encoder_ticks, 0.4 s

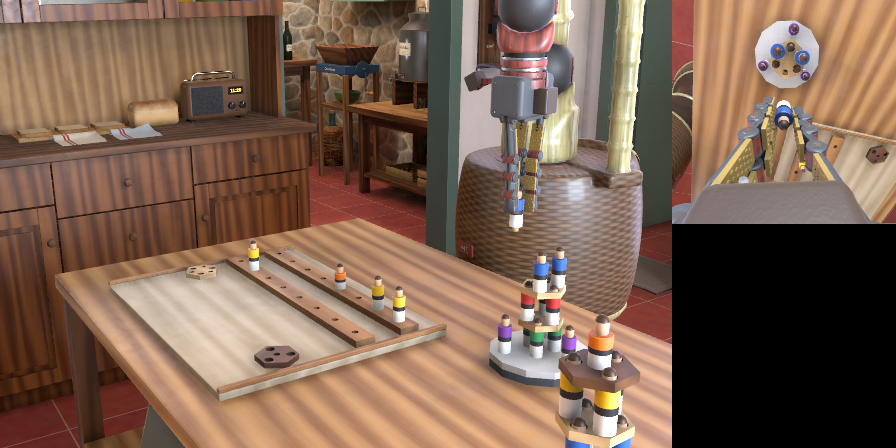R joints -55 14 27 85 0 54 -64, 375 486 245, 0 -1 -100, 87 49 0, 18. Torso joints 268. Base. Camera 981 1479 537, -30 -91 -28, -95 32 -2
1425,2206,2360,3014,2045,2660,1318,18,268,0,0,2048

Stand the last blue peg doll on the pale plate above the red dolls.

1396,2231,2349,2983,2053,2673,1320,0,268,0,0,2048
